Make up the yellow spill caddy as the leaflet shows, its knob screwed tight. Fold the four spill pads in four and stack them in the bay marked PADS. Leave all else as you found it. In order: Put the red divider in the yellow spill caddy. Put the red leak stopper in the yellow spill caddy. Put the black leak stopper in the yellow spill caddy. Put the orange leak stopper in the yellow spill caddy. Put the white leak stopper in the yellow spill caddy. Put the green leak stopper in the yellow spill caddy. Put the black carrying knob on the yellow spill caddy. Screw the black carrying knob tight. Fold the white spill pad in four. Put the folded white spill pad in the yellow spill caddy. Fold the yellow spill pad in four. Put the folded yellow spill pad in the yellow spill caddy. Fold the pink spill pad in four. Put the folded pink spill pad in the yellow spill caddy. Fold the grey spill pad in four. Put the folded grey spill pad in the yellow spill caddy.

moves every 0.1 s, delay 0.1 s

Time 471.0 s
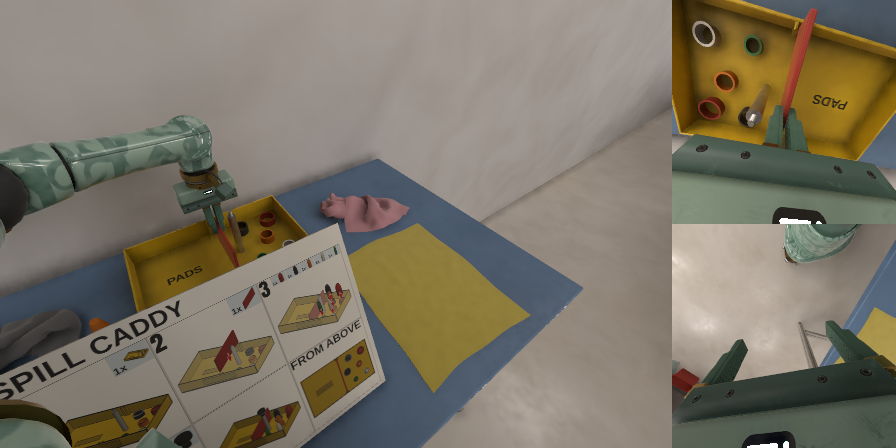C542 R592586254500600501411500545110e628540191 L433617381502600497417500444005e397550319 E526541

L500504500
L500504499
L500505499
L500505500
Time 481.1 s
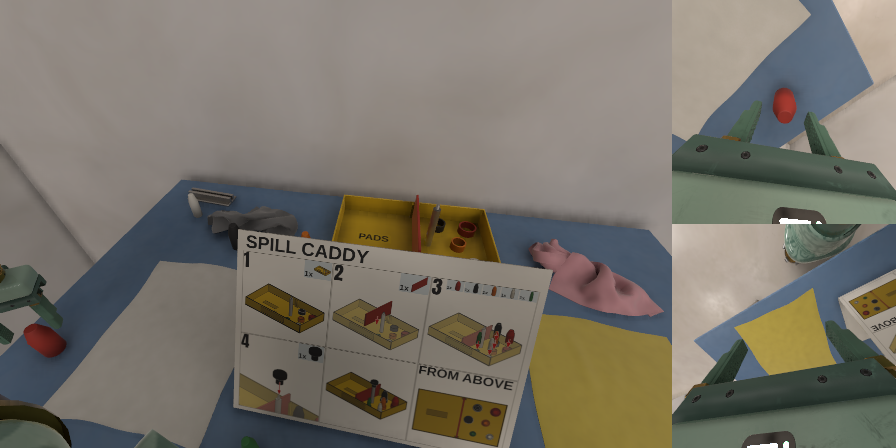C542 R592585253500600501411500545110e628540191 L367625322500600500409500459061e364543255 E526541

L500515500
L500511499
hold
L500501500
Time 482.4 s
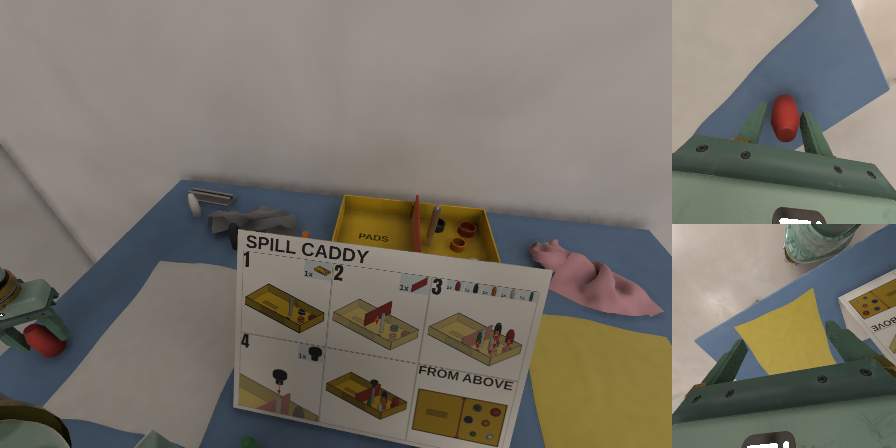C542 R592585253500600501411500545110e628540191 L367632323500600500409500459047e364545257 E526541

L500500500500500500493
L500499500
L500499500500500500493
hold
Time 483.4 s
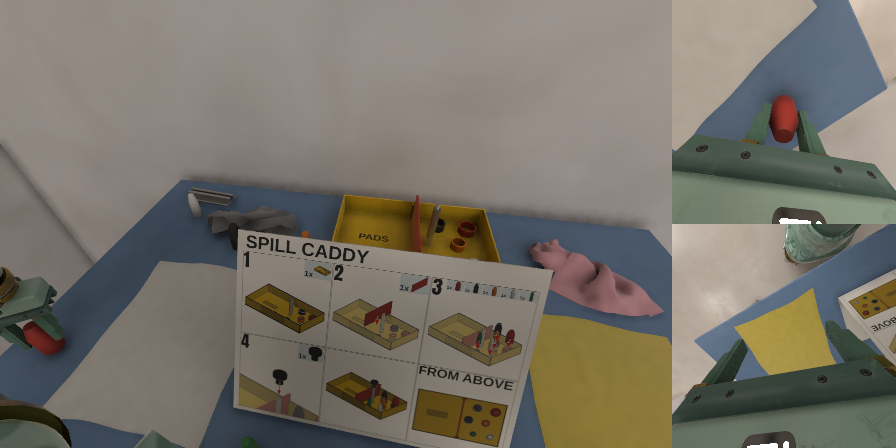C542 R592585253500600501411500545110e628540191 L367630323500600500409500459035e365544257 E526541

L500467500e500491491
L502464503e500493493
L505465508500501500500
L512471516500502500500
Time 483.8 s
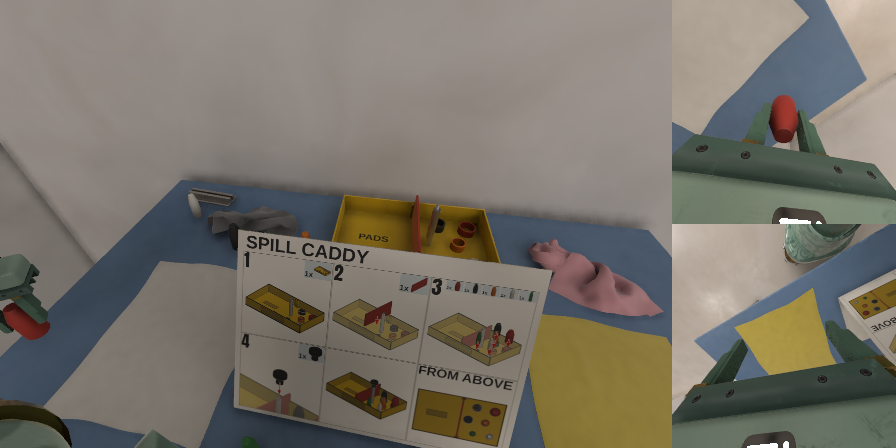C542 R592585253500600501411500545110e628540191 L368616324500600500409500460035e364541254 E526541

L519477524500503500500
L523481530500503500500e501498528
L524483532500503500500e502501531
L524483531500503500500e503502531
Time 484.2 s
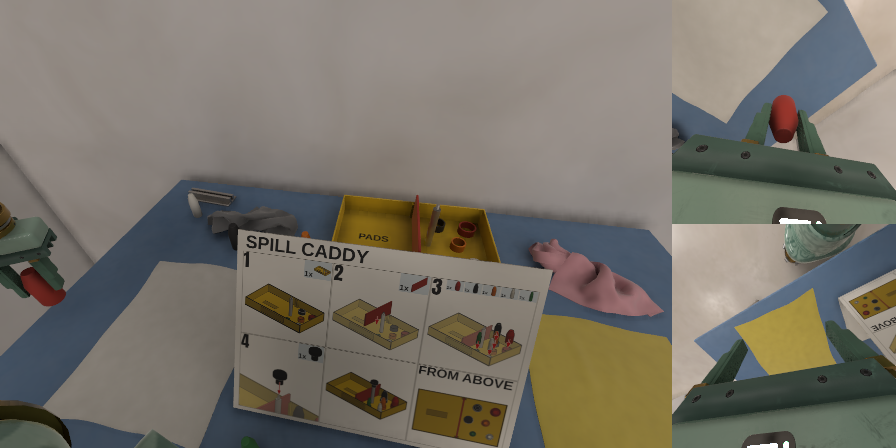C542 R592585253500600501411500545110e628539191 L376606334500600500407500464035e365537261 E526541

L524483531500504500500
L524483531500504500500
L525484531500503500500
L526486531501503500500
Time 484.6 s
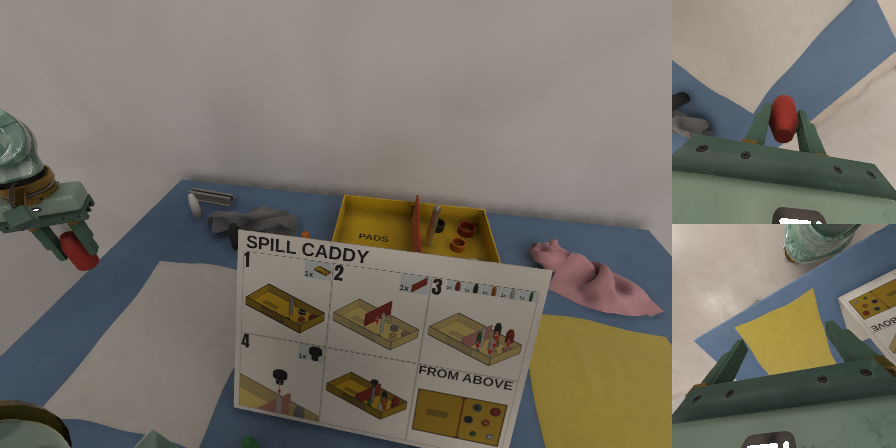C542 R592585253500600501411500545110e628540191 L387599348500600500405500469035e367538276 E526541

L527489531501503500500
L528493531501503499500
L529497531500504499500
L529498531500504500500
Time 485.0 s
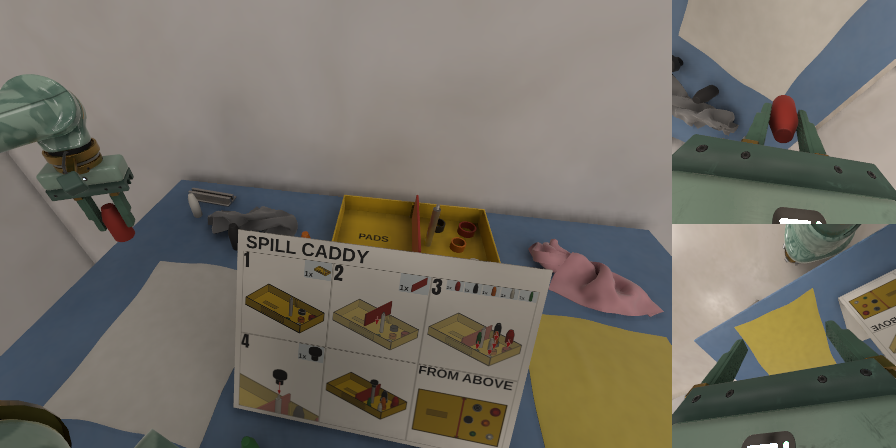C542 R592585253500600501411500545110e628540191 L399595361501600500404500473035e372539291 E526541

L530498531501503500500
L530498531501503500500
L529498530501503500500
L530498531501503500500
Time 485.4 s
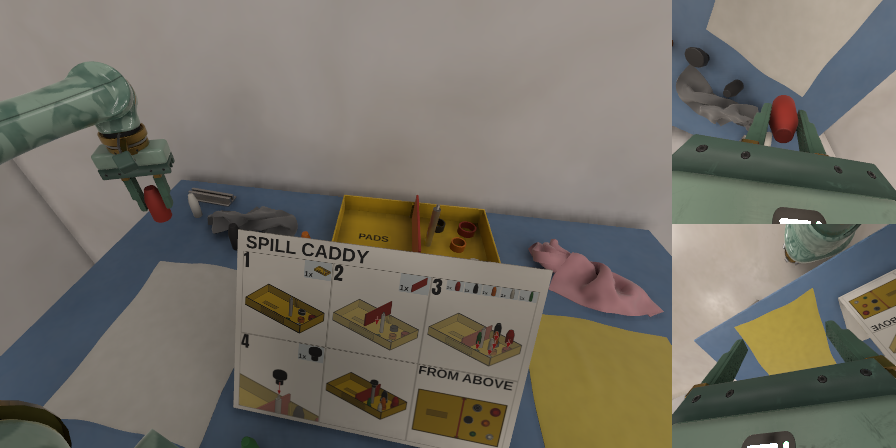C542 R592585253500600501411500545110e628540191 L413594374501600499402501478035e382542306 E526541

L529498530501504501500e530498530
L527498528e530498526
L524497525501502500500
L519498519500503500500
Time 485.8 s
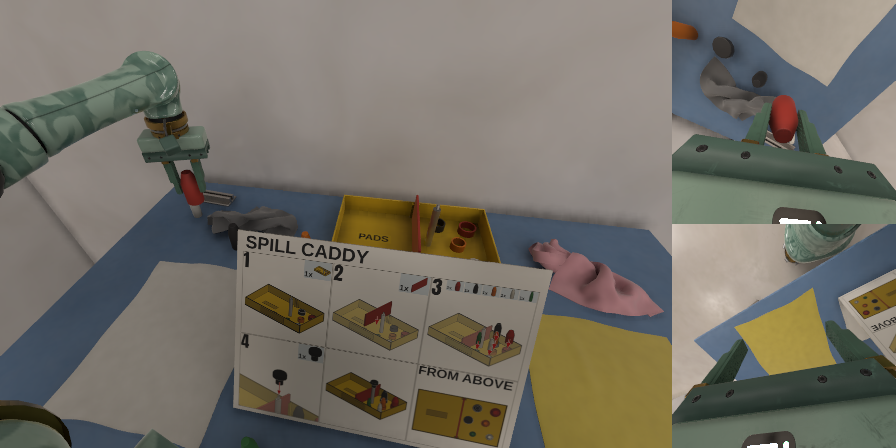C542 R592585253500600501411500545110e628540191 L425593387500600500402500483035e395543319 E526541

L513498515
L506499508501501500500
hold
hold
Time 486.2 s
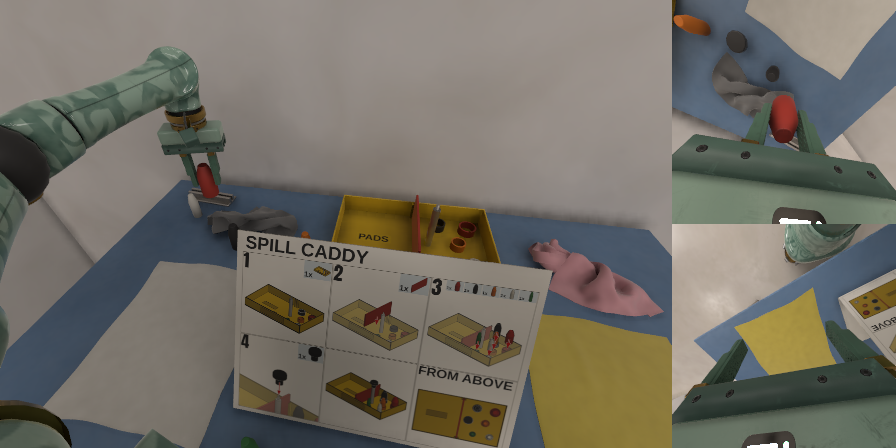C542 R592585253500600501411500545110e628540191 L430593392500600500401500485035e404543324 E526541

L500499499
hold
B500500498
B502500490
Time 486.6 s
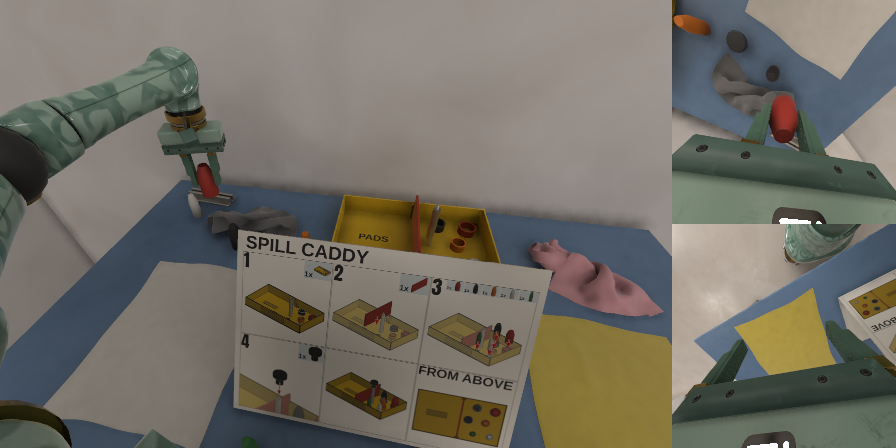C542 R592585253500600501411500545110e628540191 L430593392500600500401500485035e403543324 E526541

B503500478
B505500467
B507500457
B508500447
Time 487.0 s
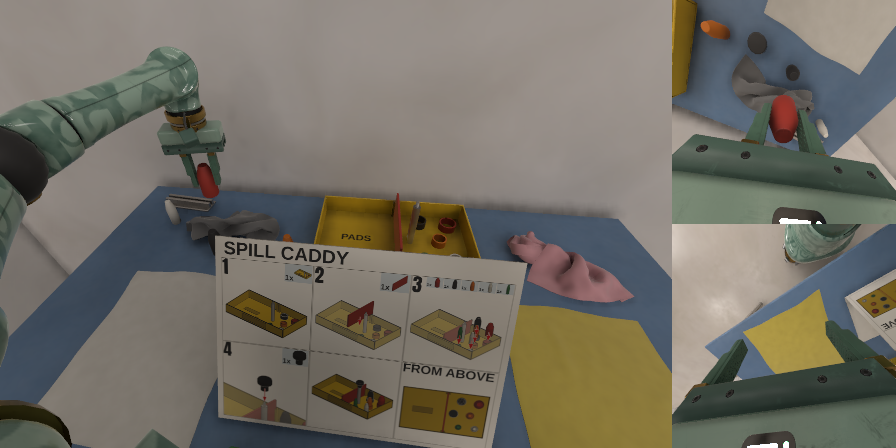C542 R592585253500600501411500545110e629540193 L430593392500600500401500485035e402543323 E526541

B509500438
B510500432
B510500427
B511500424
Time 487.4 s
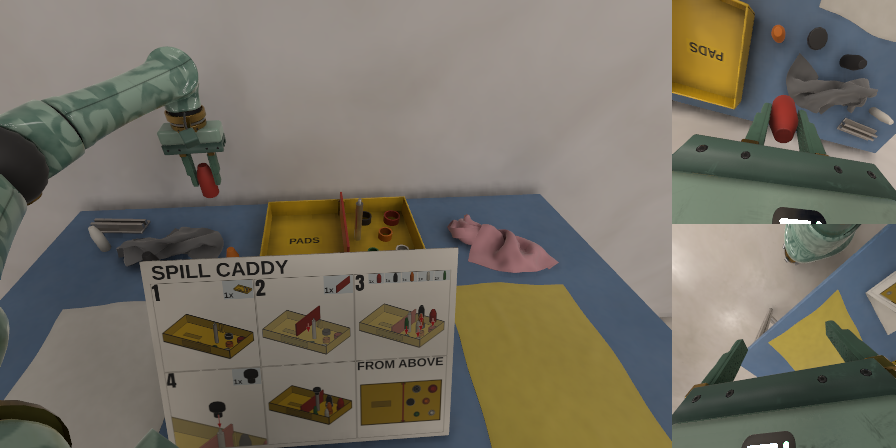C542 R592585253500600501411500545110e629540194 L430593392500600500401500485035e400543321 E526541

B511500423
B511500422
B511500425
B511500430
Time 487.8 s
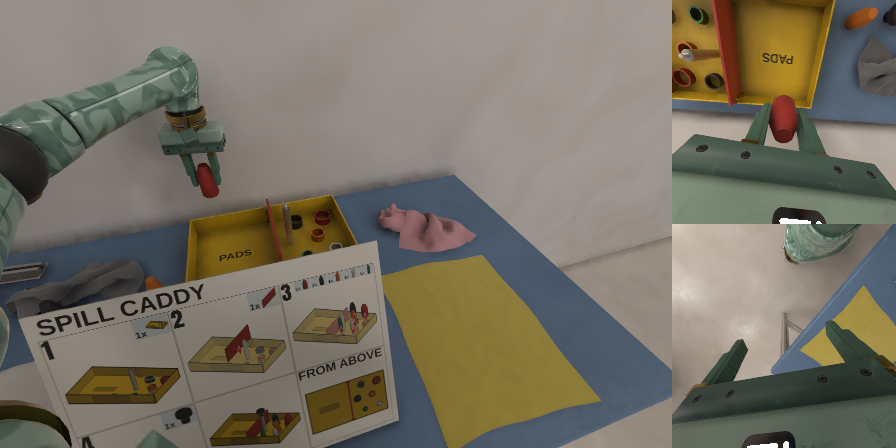C542 R592585253500600501411500545110e629540194 L430593392500600500401500485035e400543321 E526541

B510500436
B508500442
B507500452
B506501462
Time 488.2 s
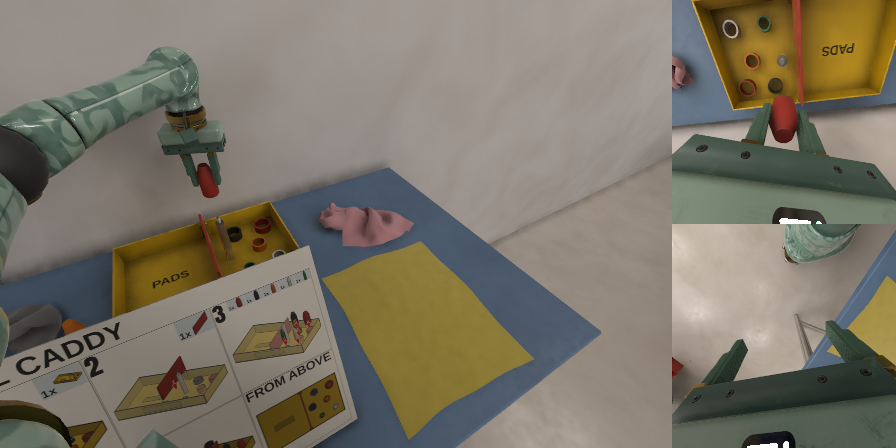C542 R592585253500600501411500545110e628540193 L430593392500600500401500485035e401543322 E526541

B504501472
B502500484
hold
hold
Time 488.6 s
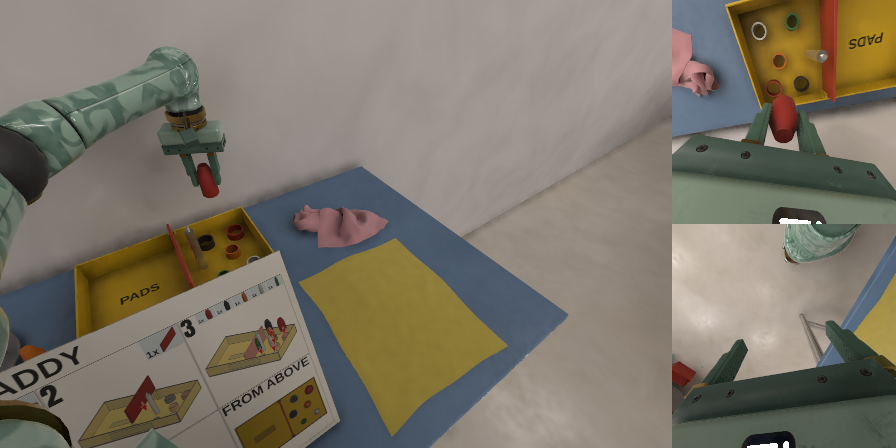C542 R592585253500600501411500545110e628540191 L430593392500600500401500485035e403543324 E526541

hold
hold
hold
hold
L501505501
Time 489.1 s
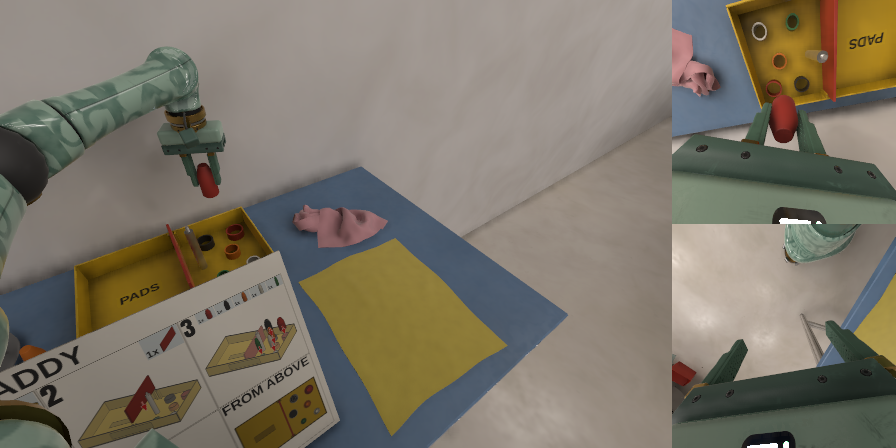C542 R592585253500600501411500545110e628540191 L430593392500600500401500485035e404543324 E526541

L503511504
L505517506
L506521508
L507525509
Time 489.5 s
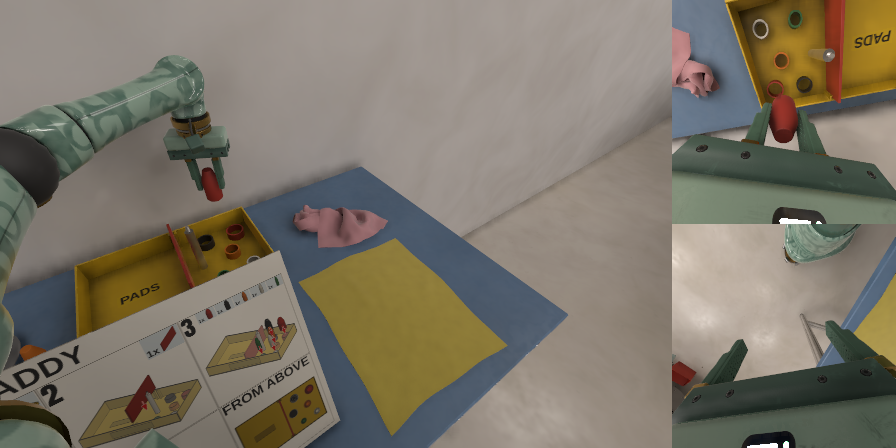C542 R592585253500600501411500545110e628540191 L432597394500600500401500485035e406545325 E526541

L507528510
L506530508
L504529505
L501527502
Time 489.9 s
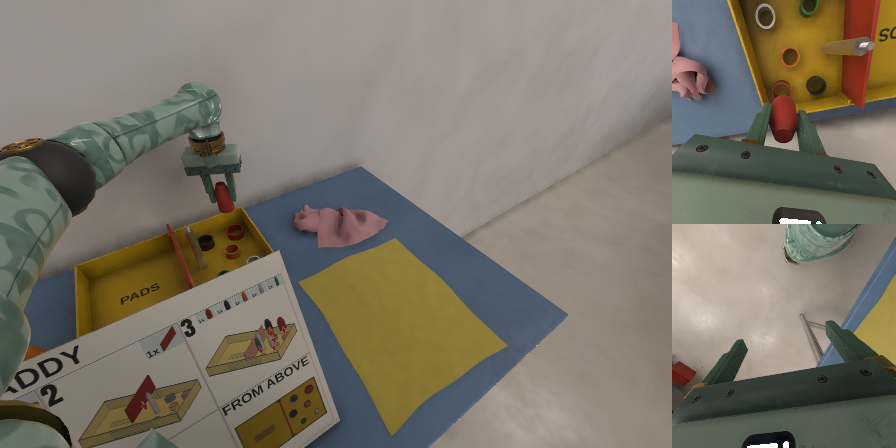C542 R592585253500600501411500545110e628540191 L435610398500600500401500485035e413550328 E526541

L500525500
L499520499
L500514500
L500507500
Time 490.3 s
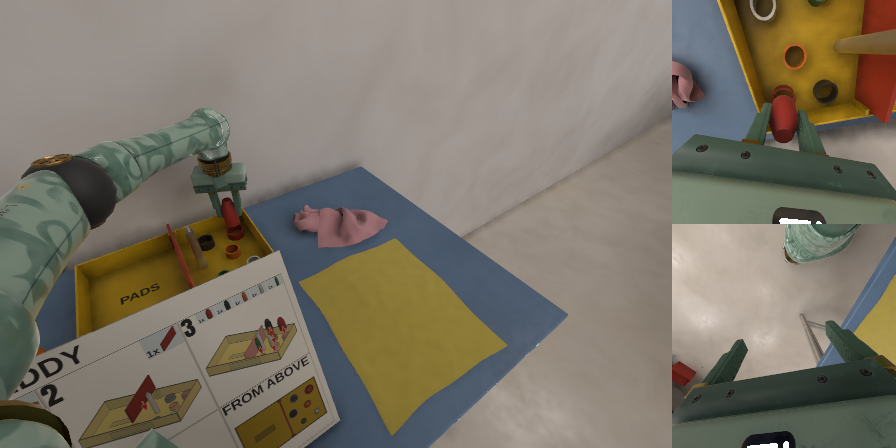C542 R592585253500600501411500545110e628540191 L435620398500600500401500485035e416555329 E526541

hold
hold
hold
hold
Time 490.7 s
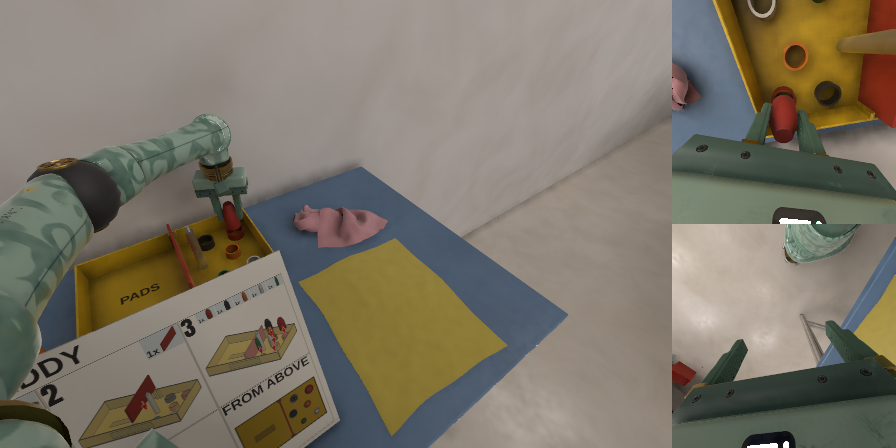C542 R592585253500600501411500545110e628540191 L435623399500600500401500485035e417556329 E526541

hold
L501499500
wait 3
L500501500
L500503500
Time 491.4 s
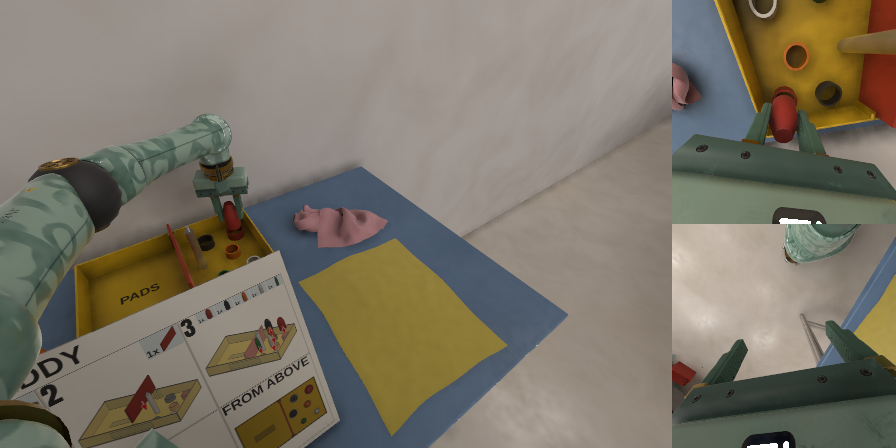C542 R592585253500600501411500545110e628540191 L435623399500600500401500485035e417556329 E526541

L500504500
L499504500
L499504500
L500504500
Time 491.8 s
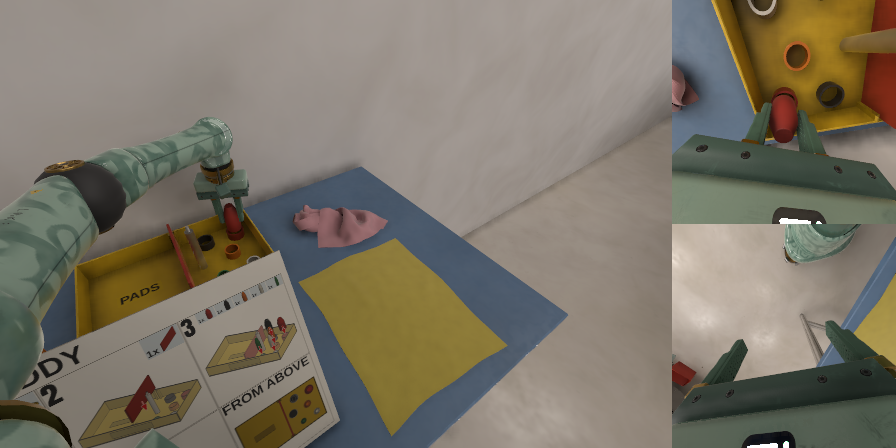C542 R592585253500600501411500545110e628540191 L435625399500600500401500485035e418557329 E526541

L501504500
L500504500
L500504500
L500504500
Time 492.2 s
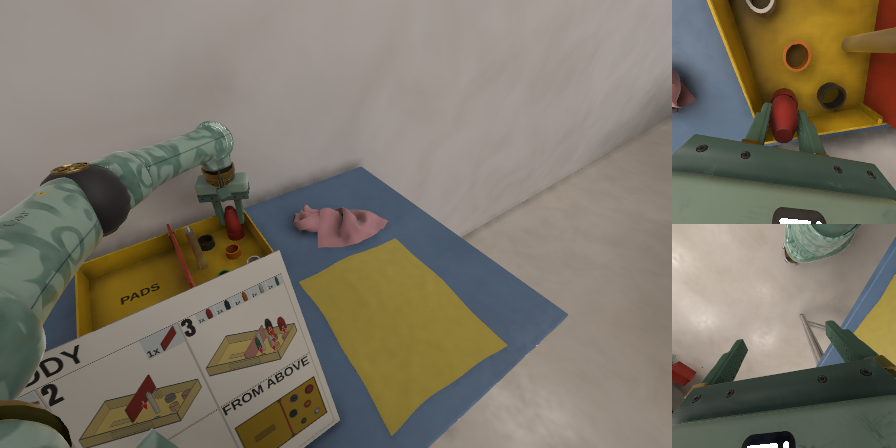C542 R592585253500600501411500545110e628540191 L435627399500600500401500485035e419558329 E526541

L500504500
L501504500
L501504500
L501504500500500500500
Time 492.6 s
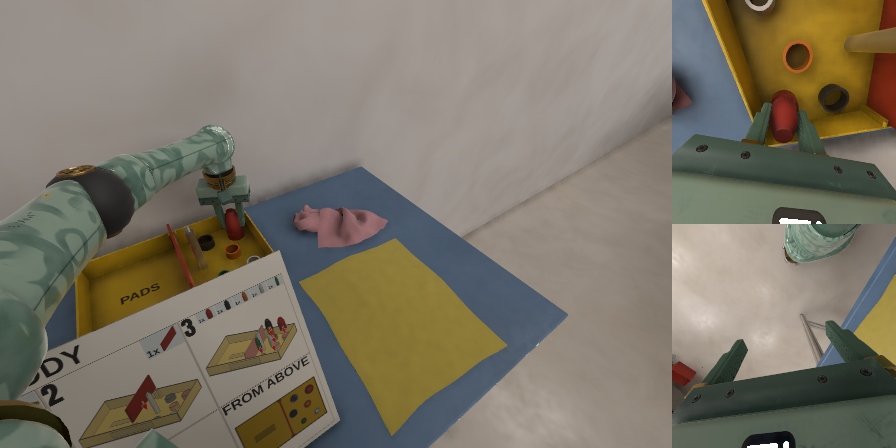C542 R592585253500600501411500545110e628540191 L435629399500600500401500485035e420559329 E526541

L500504500
L501504500
L501504500
L500499500
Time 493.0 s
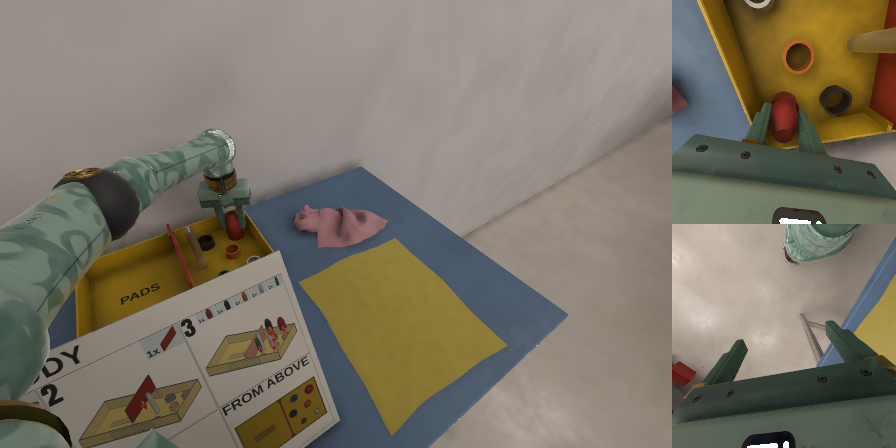C542 R592585253500600501411500545110e628540191 L435630399500600500401500485035e421560329 E526541

hold
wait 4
L501500500
L501501500
L501503500
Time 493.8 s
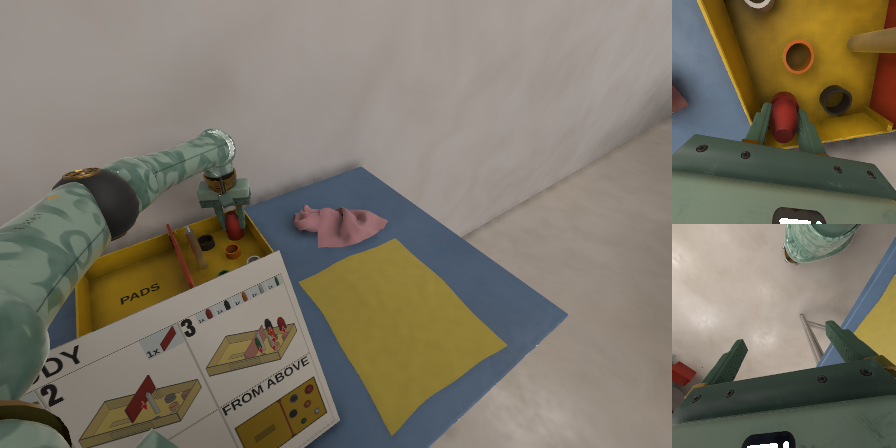C542 R592585253500600501411500545110e628540191 L435630399500600500401500485035e421560329 E526541

L501504500
L501505500
hold
hold
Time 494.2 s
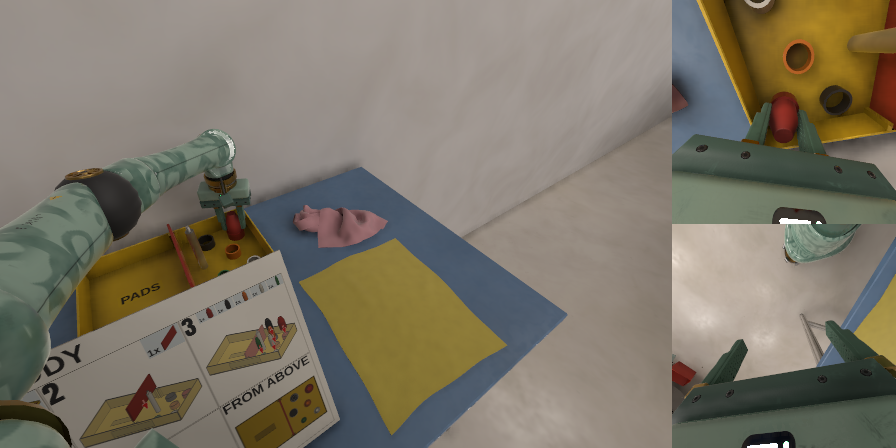C542 R592585253500600501411500545110e628540191 L435631399500600500401500485035e422560330 E526541

hold
hold
hold
L500500501
hold
hold
hold
L500500500500500500500
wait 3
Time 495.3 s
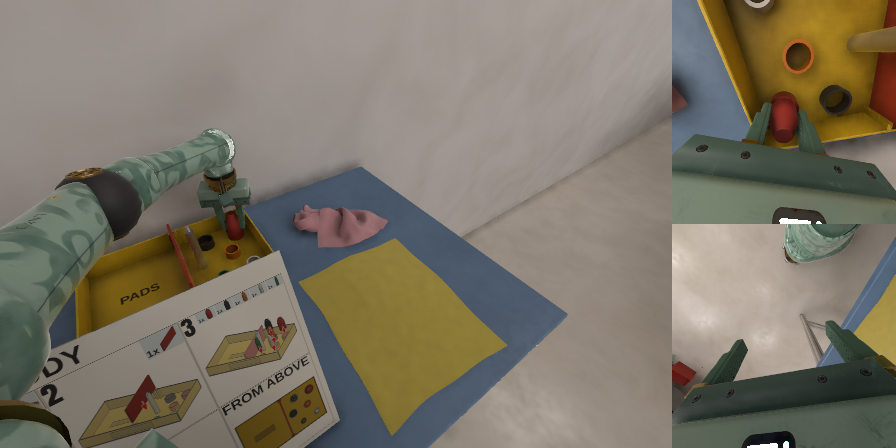C542 R592585253500600501411500545110e628540191 L435630399500600500401500485035e422560329 E526541

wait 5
L500500500500500500516
hold
hold
hold
L500497499
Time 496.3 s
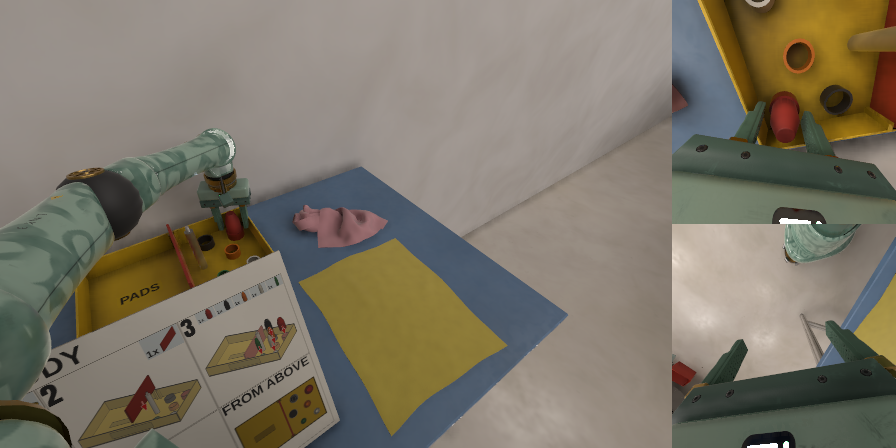C542 R592585253500600501411500545110e628540191 L435631399500600500401500485051e422560329 E526541

L500492499
L501484500
L501474500
L500467499
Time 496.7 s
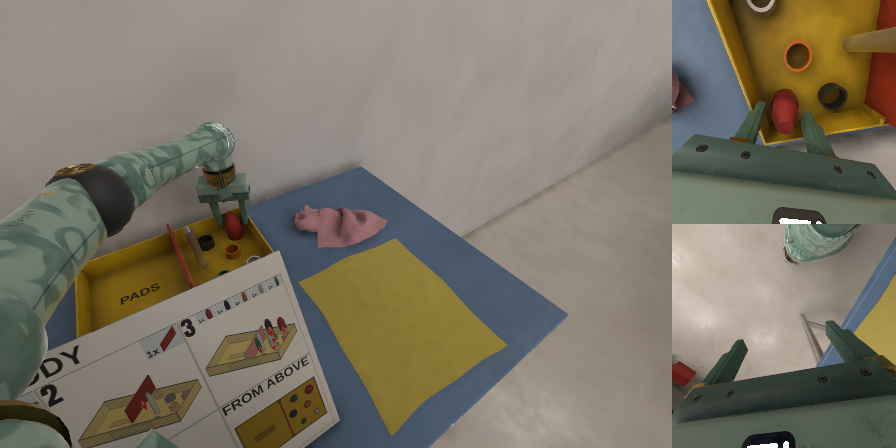C542 R592585253500600501411500545110e628540191 L436626399500600500401500485051e420558329 E526541

L498462497
L496462491
L491466481500500500500
L486471473
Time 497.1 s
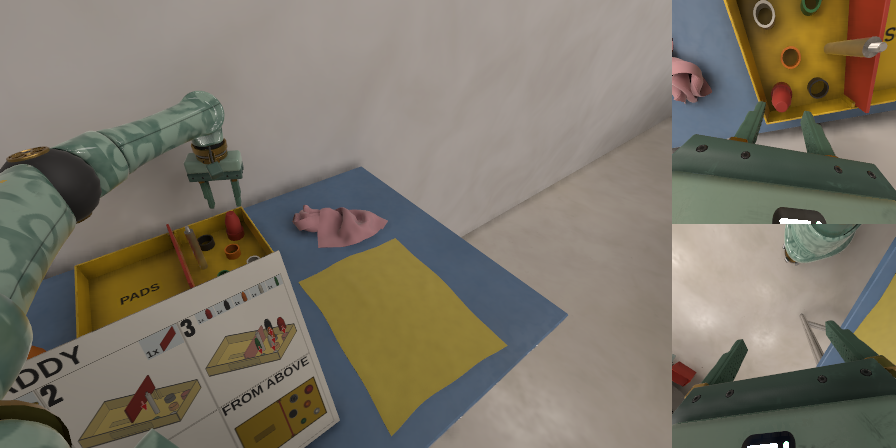C542 R592585253500600501411500545110e628540191 L435612397500600500401500485051e413552328 E526541

L484474468
L483476467
L481481468
L478487468499499499500
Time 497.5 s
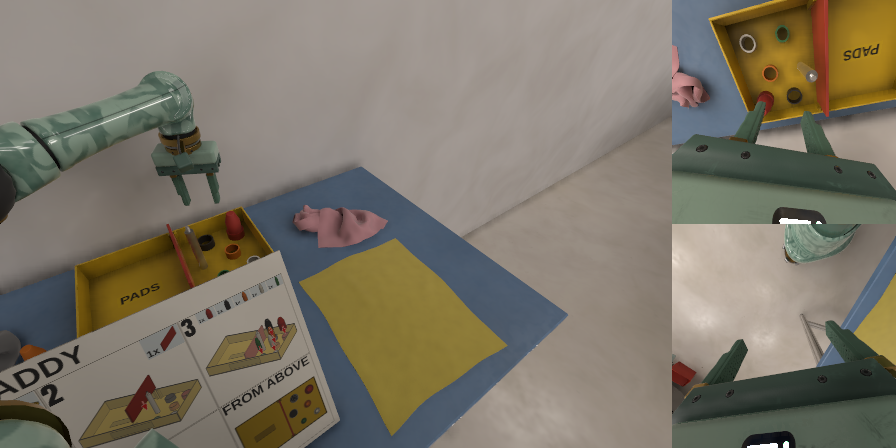C542 R592585253500600501411500545110e628540191 L427599383499600501401500485051e396547319 E526541

L474494467
L471499467499498500500
L470500467499498500500
L470501467499498500500
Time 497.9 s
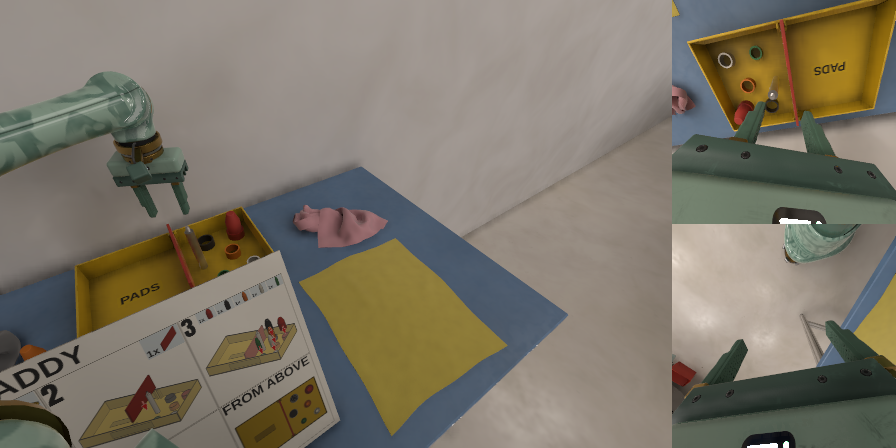C542 R592585253500600501411500545110e628540191 L417597371500600501401500484051e382543306 E526541

L470501467499498500500
L470501467499498500500
L469501467e483491464
L469500467499498500500e485493462
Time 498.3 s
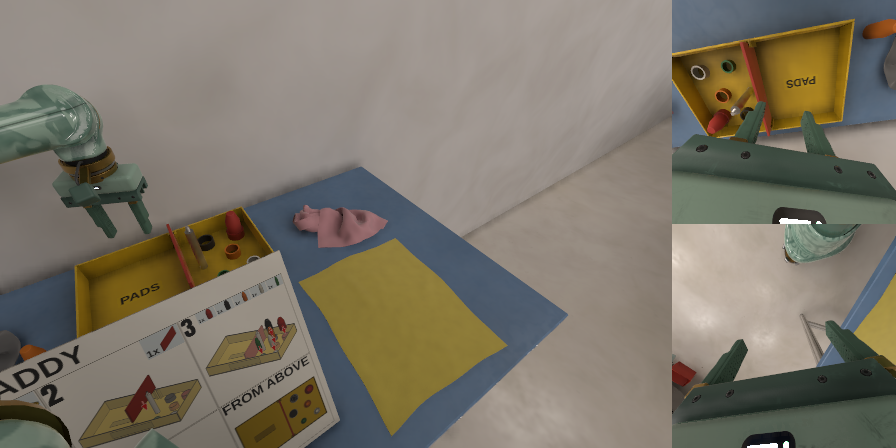C542 R592585253500600501411500545110e628540191 L402597355500600500402500480051e372539291 E526541

L470500467e488493463
L470501467499498500500e490493462
L470501468e492495462
L470500468500498500500
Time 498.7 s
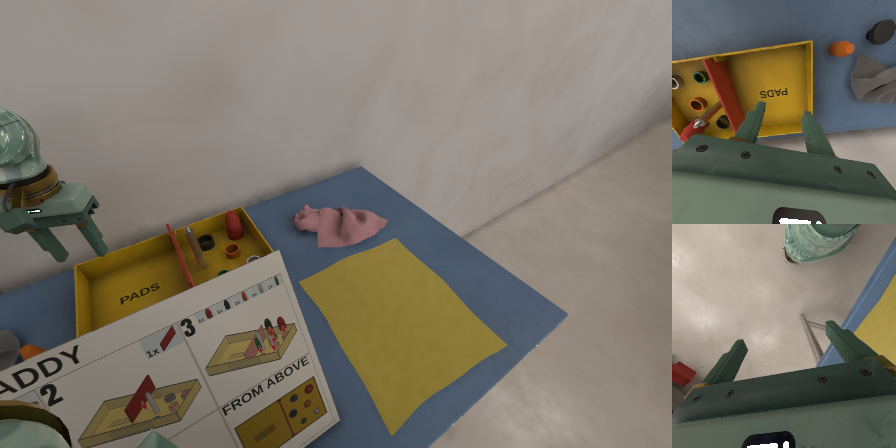C542 R592585253500600501411500545110e628540191 L389598341500600500403500478051e367535274 E526541

L470500467
L470500467499498500500
L471500467499498500500e500499466
L471501467499498500500e501503466
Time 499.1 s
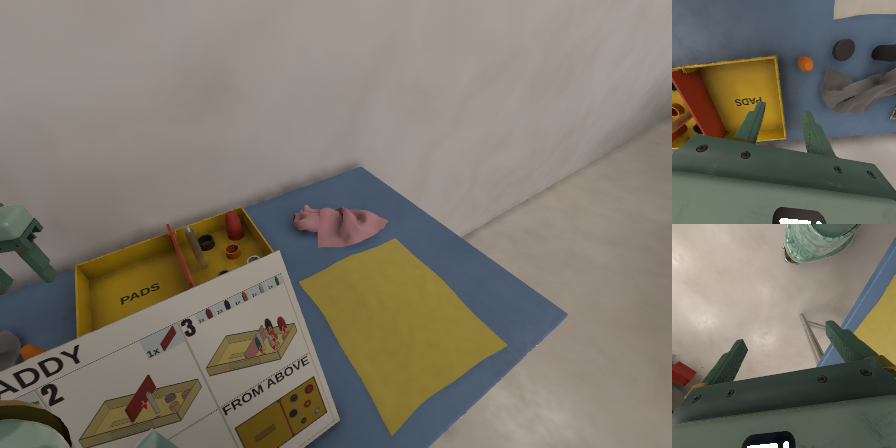C542 R592585253500600501411500545110e628540191 L375598328500600500403500475051e365533258 E526541

L470501467500498500500e503503467
L470500467500498501500e505501469
L471500468499498501500e506500470
L471501468499498500500e506503474
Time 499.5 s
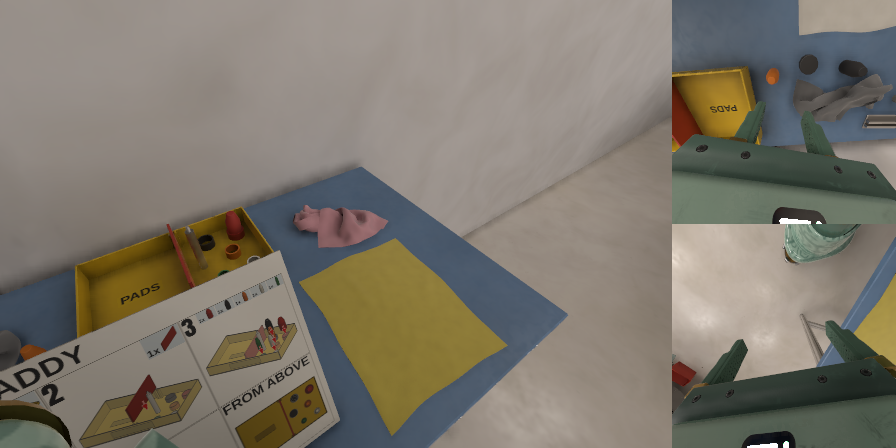C542 R592585253500600501411500545110e628539191 L362598314500600500404500472051e366534243 E526541

L470502468499498500500e506506476
L470504468e506507479
L470508469e506509481
L470511471500499500500e506512483
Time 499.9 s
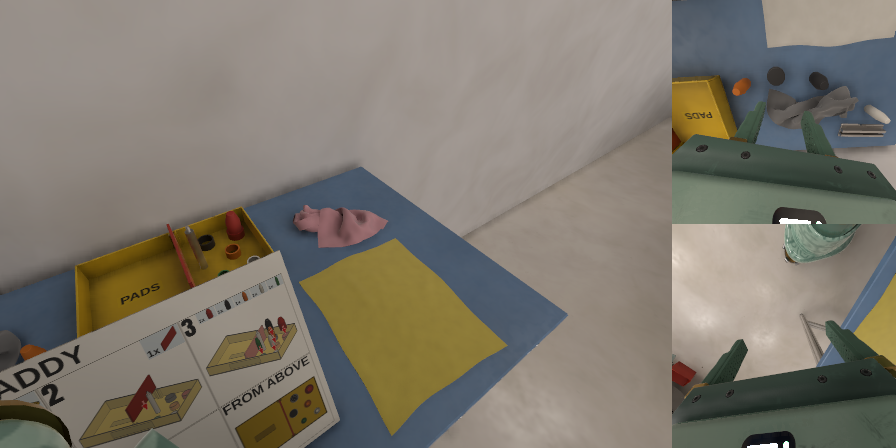C542 R592585253500600501411500545110e628540191 L349600300500600500404500470051e369537232 E526541

L470514472e505514487
L474516475e504515491
L482520482499500501500e502516496
L489522490
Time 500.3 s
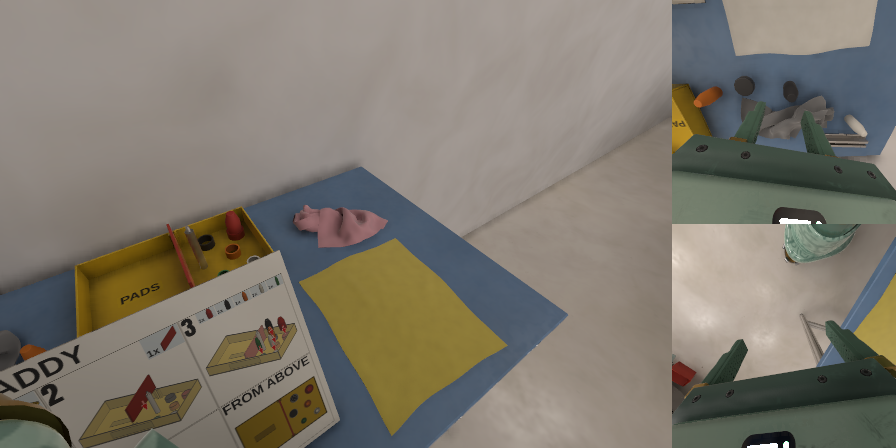C542 R592585253500600501411500545110e628540191 L337607289501600500405501470051e371542226 E526541

L495521496
L499516499
hold
L500501500
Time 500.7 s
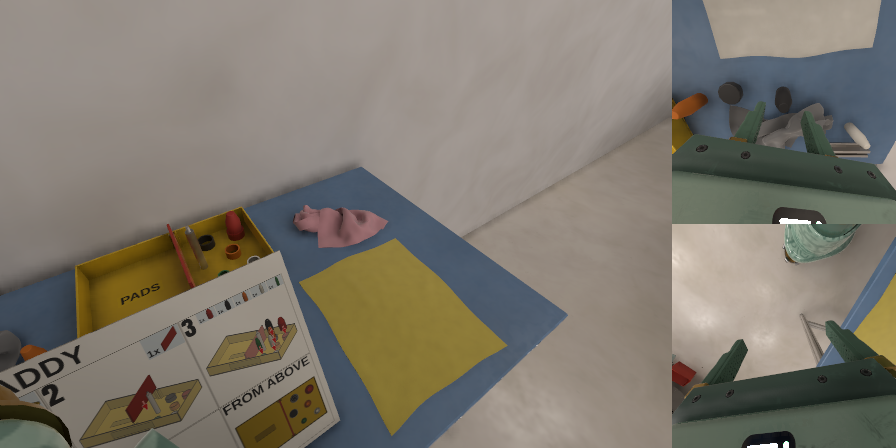C542 R592585253500600501411500545110e628540191 L335615288500600500405500470051e371548225 E526541

hold
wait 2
L500504501
L499508503
L498513504
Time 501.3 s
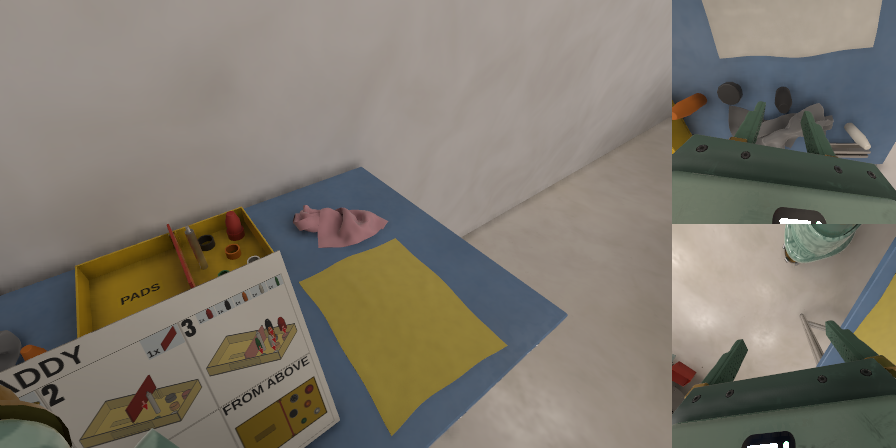C542 R592585253500600501411500545110e628540191 L335616288500600500405500470051e371549226 E526541

L498517504e500514505
L499520502e500515505
L500521501e499508505
L500520500e498501505
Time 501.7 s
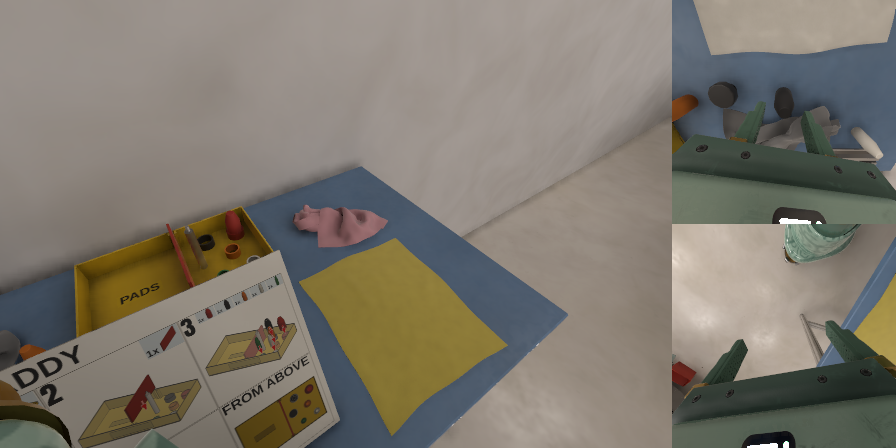C542 R592585253500600501411500545110e628540191 L334623289500600500405500470051e371553228 E526541

L500519500e497498506
L500515500e498497504
L500510499e498496503
L501505499
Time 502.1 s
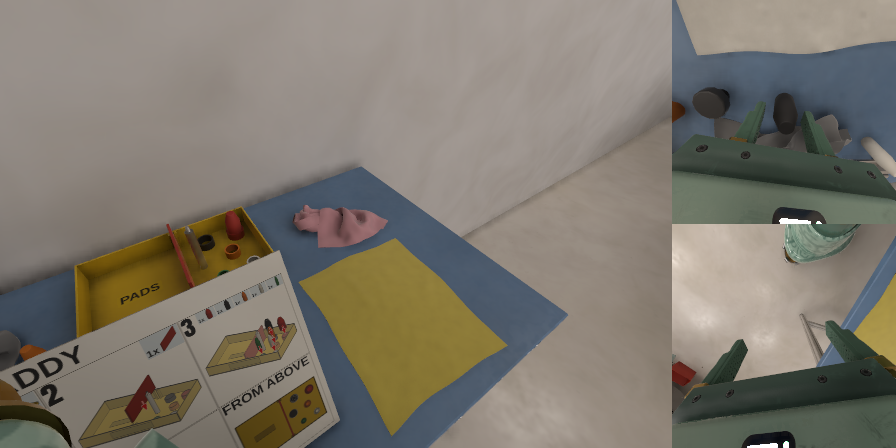C542 R592585253500600501411500545110e628540191 L334631290500600499405499470051e370553230 E526541

hold
L500500500
hold
L500499500500500500493
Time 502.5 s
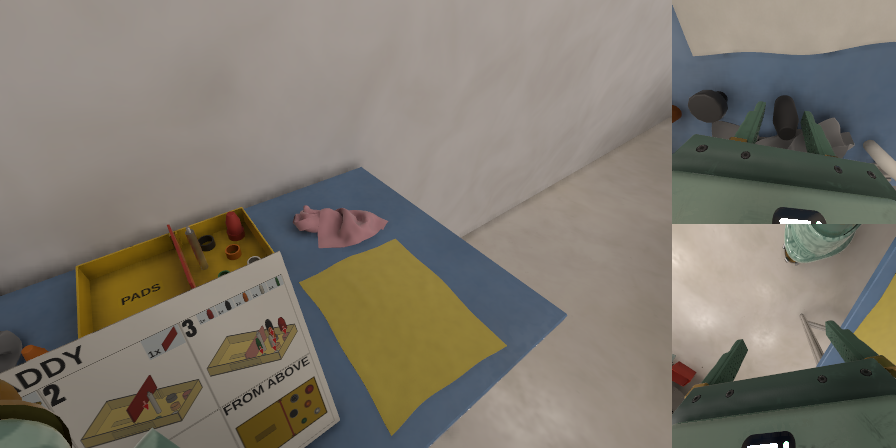C542 R592586254500600501411500545110e628540191 L334633290500600500405499469051e370553231 E526541

hold
L500500500500500500493
hold
L500500500500500500493
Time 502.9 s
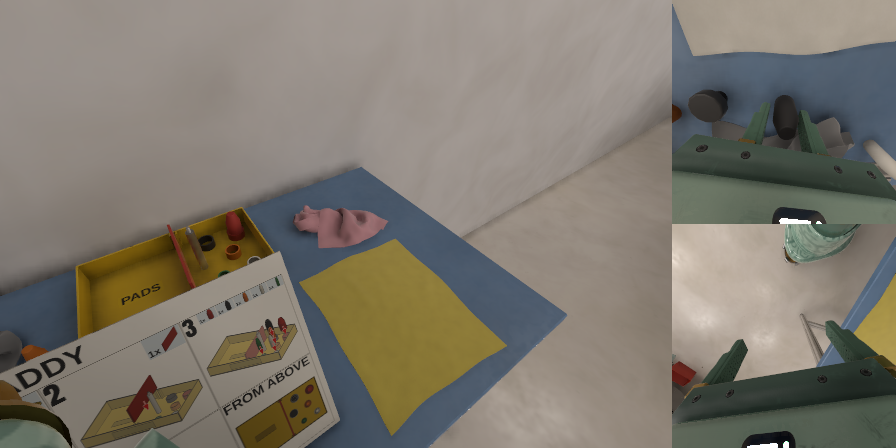C542 R592585254500600501411500545110e628540191 L334633290500600500405499469039e370553231 E526541

hold
L500499500500500500493
hold
hold
hold
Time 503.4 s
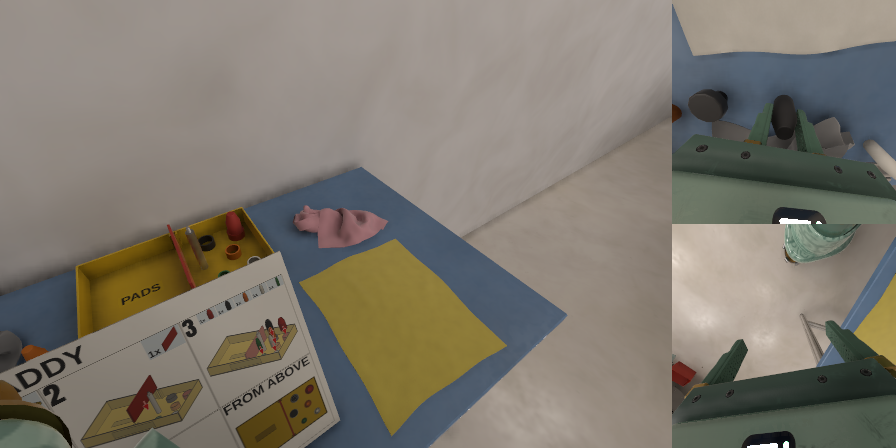C542 R592585254500600501411500545110e628540191 L334633290500600500405499469031e370553231 E526541

L500500499500500500493
hold
L499500499
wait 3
L500492500e498489501
